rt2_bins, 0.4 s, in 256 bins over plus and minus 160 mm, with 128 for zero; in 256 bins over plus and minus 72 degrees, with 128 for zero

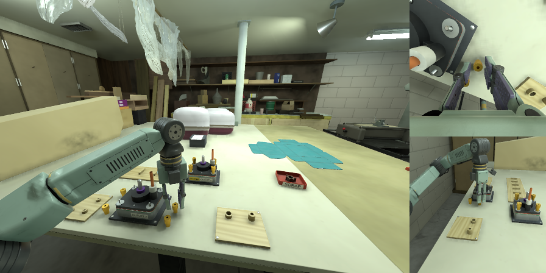R 629 -82 41, 0 0 -100, 0 -100 0, 29. Base. Camera 243 -35 377, 89 -36 -28, -37 -93 0

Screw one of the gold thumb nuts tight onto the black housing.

0 128 128 129 128 128 128 227 128 128 128
